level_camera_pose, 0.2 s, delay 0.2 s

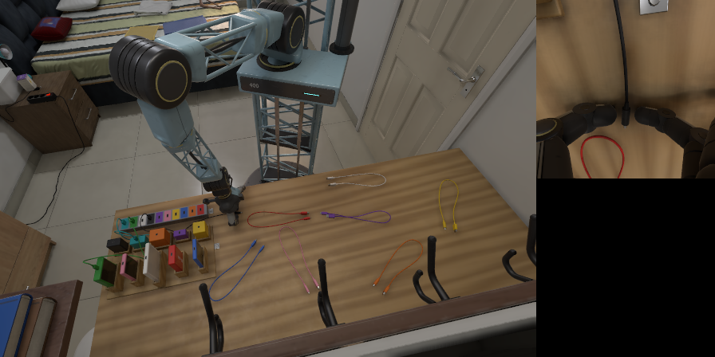R -184 1013 541, 12 99 3, -2 -3 100, 21, tips 0 -23 157, 30 123 158, 0 21 160, -30 124 157. Camera 1016, -3 81 58, 100 4 0
R454753385512599503498497600021t500500500i500500500m500500500r500500500

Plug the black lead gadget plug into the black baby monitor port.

R454754385513599503498497600011t500505501i500502499m500494501
